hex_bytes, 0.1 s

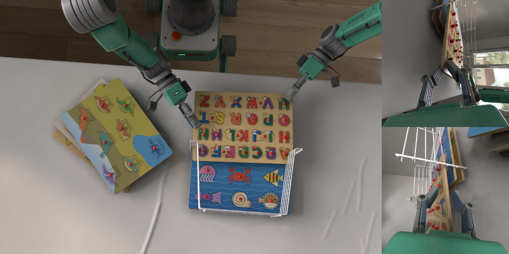R 19 1333 293, 56 29 -78, -17 96 24, 31. L 301 1334 377, -62 29 -73, -19 -96 -23, 7. Base. Camera 2137, 0 98 21, 100 0 0

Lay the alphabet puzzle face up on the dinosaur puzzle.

800800800800800800FFF800800800800800800FEF800800800
